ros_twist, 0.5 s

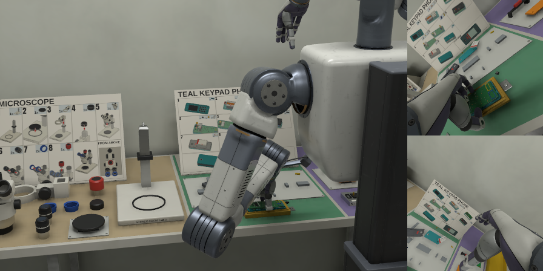R 543 29 1251, 0 0 -100, 100 0 0, 96, tips 15 -12 123, 21 106 124, 4 106 125, -13 107 122, -28 104 102. L 366 134 800, -2 2 -100, -100 0 2, 24, tips 17 -20 107, 17 -72 108, 7 -45 65, -10 -43 57, -22 -41 52. Base. Camera -1024 553 1530, 93 -16 -33, -17 -99 -1

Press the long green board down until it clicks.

right_twist: {linear: {x: 0.000, y: 0.000, z: 0.000}, angular: {x: 0.00, y: 0.00, z: 0.00}}
right_gripper: {position: 0.096}
right_thumb: {thumb_x: 0.000, thumb_y: 0.000, thumb_z: 0.000}
right_index: {index_x: 0.000, index_y: 0.000, index_z: 0.000}
right_middle: {middle_x: 0.000, middle_y: 0.000, middle_z: 0.000}
right_ring: {ring_x: 0.000, ring_y: 0.000, ring_z: 0.000}
right_little: {little_x: 0.000, little_y: 0.000, little_z: 0.000}
left_twist: {linear: {x: 0.001, y: 0.001, z: 0.019}, angular: {x: -0.03, y: -0.02, z: 0.00}}
left_gripper: {position: 0.031}
left_thumb: {thumb_x: -0.002, thumb_y: 0.010, thumb_z: 0.000}
left_index: {index_x: -0.002, index_y: -0.014, index_z: -0.002}
left_middle: {middle_x: 0.000, middle_y: 0.002, middle_z: 0.012}
left_ring: {ring_x: 0.000, ring_y: 0.006, ring_z: 0.008}
left_little: {little_x: -0.001, little_y: -0.001, little_z: 0.006}
cmd_vel: {linear: {x: 0.000, y: 0.000}, angular: {z: 0.000}}
